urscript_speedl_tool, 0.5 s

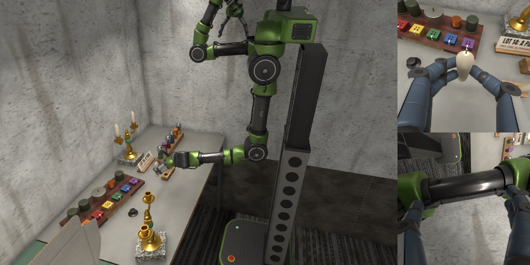R 183 239 1484, 0 100 0, -96 0 27, 126, tips 0 -75 146, 12 74 147, -12 74 147. L -231 880 1165, -76 62 19, 24 0 97, 14, tips 0 16 144, 12 -14 146, -12 -15 146. Base. Camera 1854, 0 49 87, 100 1 0

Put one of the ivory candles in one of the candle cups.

speedl(in_tool([0.000, 0.000, 0.000, 0.00, 0.00, 0.00]), a=5) # right
rq_move(0) # right
set_thumb([0.000, 0.000, 0.000]) # right
set_index([0.000, 0.000, 0.000]) # right
set_middle([0.000, 0.000, 0.000]) # right
speedl(in_tool([0.089, -0.202, -0.070, 0.22, 0.00, -0.17]), a=5) # left
rq_move(255) # left
set_thumb([0.000, 0.000, 0.000]) # left
set_index([0.000, 0.000, 0.000]) # left
set_middle([0.000, 0.000, 0.000]) # left
set_base([0.000, 0.000, 0.000])
